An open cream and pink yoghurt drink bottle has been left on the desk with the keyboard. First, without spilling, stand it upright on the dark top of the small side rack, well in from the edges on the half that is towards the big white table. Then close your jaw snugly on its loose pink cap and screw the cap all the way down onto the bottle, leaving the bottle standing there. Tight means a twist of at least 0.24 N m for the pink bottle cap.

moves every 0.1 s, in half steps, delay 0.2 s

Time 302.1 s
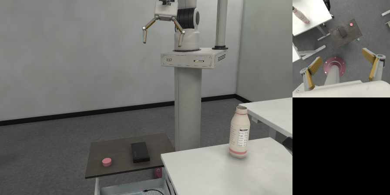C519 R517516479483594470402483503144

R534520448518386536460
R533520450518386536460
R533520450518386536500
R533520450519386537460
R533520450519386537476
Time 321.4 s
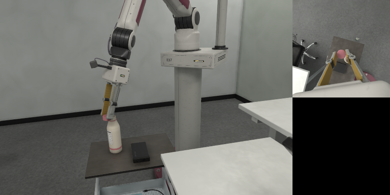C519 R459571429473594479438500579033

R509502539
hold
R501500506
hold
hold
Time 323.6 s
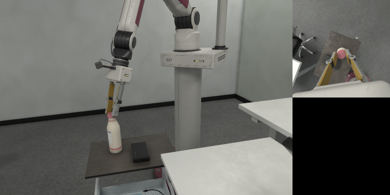C519 R461574438475594477432500573033

R500516500
R500500500
hold
hold
hold
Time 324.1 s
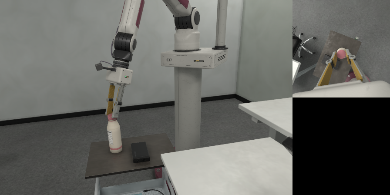C519 R461575438475594477432500573033

hold
hold
R500500500500500500515
hold
hold
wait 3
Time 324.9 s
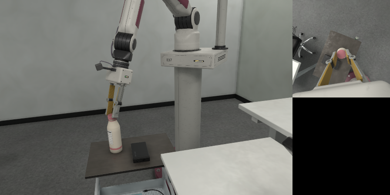C519 R461575438475594477432500573033

R498500501502500499500
R496500500506502494500
R497502499512504488500
R498504497518506480500
R501504497523508472500
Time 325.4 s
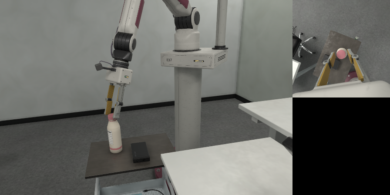C519 R461575438475594477432500573048

R500504496526508469500
R501502497524508470500
R501502497522506473500
R500502500516504479500
R500502500511502487500
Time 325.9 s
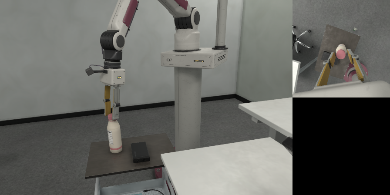C519 R461576438489599491435500576048

hold
hold
R500500500500502500460
R500500500500502500460
R500498500500500500460
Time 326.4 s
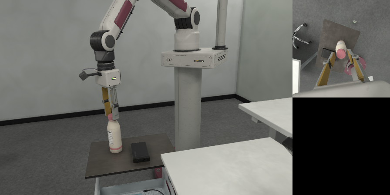C519 R461576438500600500437500577048

hold
R500500500500500500460
R500500500500500500490
R500500500500500500490
R500500500500500500490
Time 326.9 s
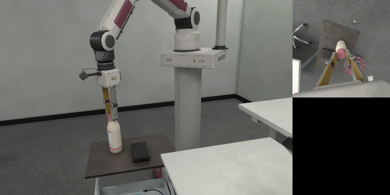C519 R461576438500600500437500578033

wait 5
R500506500500514500500
R501514502500530500500
R501516502500562500500
R501518502498588501500
R501518502498608501500
R501520502498618501500
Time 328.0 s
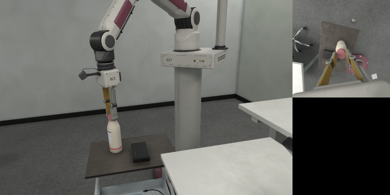C519 R461576438500600501447500585033

R501520502500620500500
R501522502500622500500
R501524502500622500500
R501524502499622503500
R501526502499622503500
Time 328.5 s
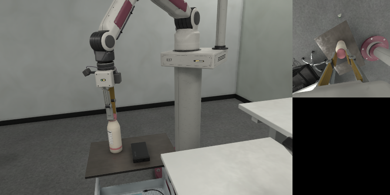C519 R461576438500600501519499598033

R502526503499622503500
R502528503500622500500
R502528503500622500500
R502530503501622502500
R502532503501622502500
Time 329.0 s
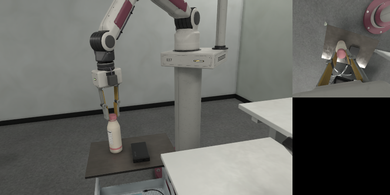C519 R461576438500600500580500560033

R502532503501622502500
R502534503501622502500
R502534503501622502500
R502536503501622502500
R500536504501622502500
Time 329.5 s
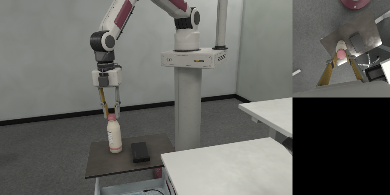C519 R461577438500600500599500484033

R501538506501622502500
R501540506501622502500
R503540505501622502500
R503542505501622502500
R503542505501622502500
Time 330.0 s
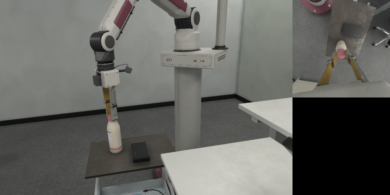C519 R461577438500600500549500413033

R502542508500622500500
R502544508500622500500
R502544508500622500500
R503544505502622499500
R503544505502620499500
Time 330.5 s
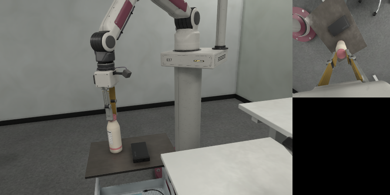C519 R461577438500600500471500404033

R503544505502616499500
R504542507500606500500
R504542507500592500500
R504542511502576499500
R507542512502560499500
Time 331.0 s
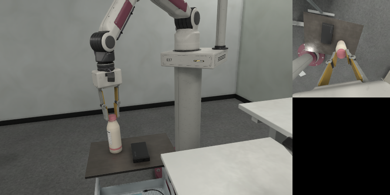C519 R461577437500600500412500452033

R509542511501542497500
R511542510501526497500
R510542508
hold
hold
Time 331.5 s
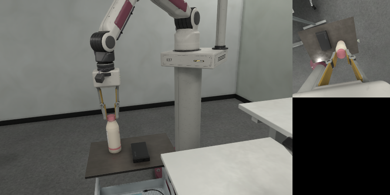C519 R460577437499600500401499489033

hold
R509532507
R507522505
R506510503
R505502501502502499531
R504500502
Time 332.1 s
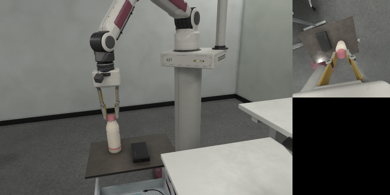C519 R460577437499600500400499491033

hold
hold
hold
hold
R500496500
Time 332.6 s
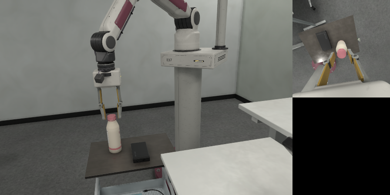C519 R461577438499600500400499491062

R500486500
R500470500498500501500
R505452504491500505500
R508438509484500512500
R515436517476500519500
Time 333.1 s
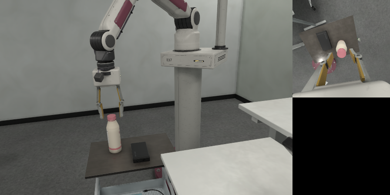C519 R461576438500600500400500491064

R521438525472500523500
R526446533468500525500
R530454536470500524500
R527462535474500520500
R525468532483500515500
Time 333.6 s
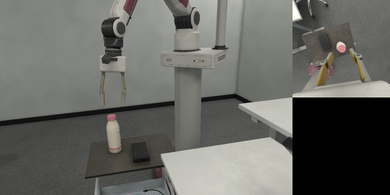C519 R463564441488598486401487492064

R518478522
hold
hold
R501498502500500500500
hold
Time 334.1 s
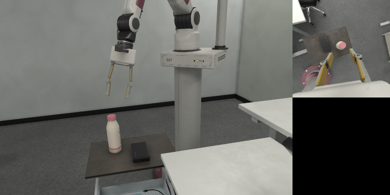C519 R468558447478594474403476495064

R500500500
hold
hold
hold
hold
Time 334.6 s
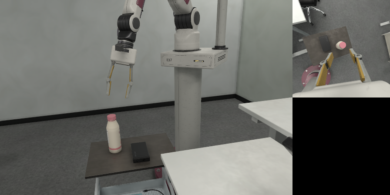C519 R468558447478594474403476495064

hold
hold
hold
hold
hold
